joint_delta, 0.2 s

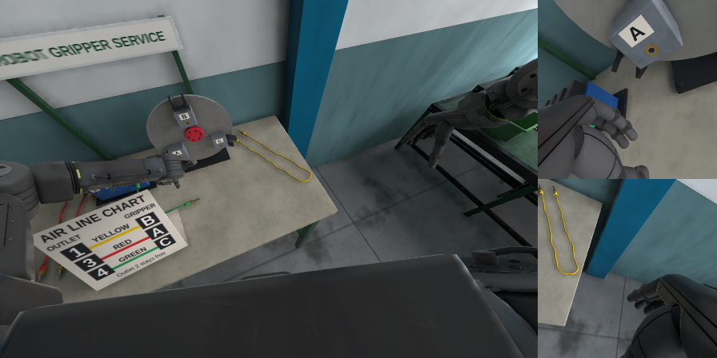R joints 18 127 -26 126 -68 47 -149, 360 -389 381, -28 15 -95, 94 -15 -30, 81, tips 13 -10 103, 18 89 104, 3 90 105, -11 90 102, -24 88 86. L joints 80 46 -120 93 42 -71 116, 523 320 96, -8 6 -100, -67 -74 1, 27, tips 13 -19 104, 20 -59 106, 6 -59 105, -8 -34 56, -18 -33 50. Torso joints 865. Base. Camera 122 -9 701, 53 -6 -85, -12 -99 0

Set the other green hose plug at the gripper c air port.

R501500499501500499500500t500500500i500500500m500500500r500500500l500500500 L485496445573392523506500t500500500i500499500m500500500r500500500l501500500 B500500500
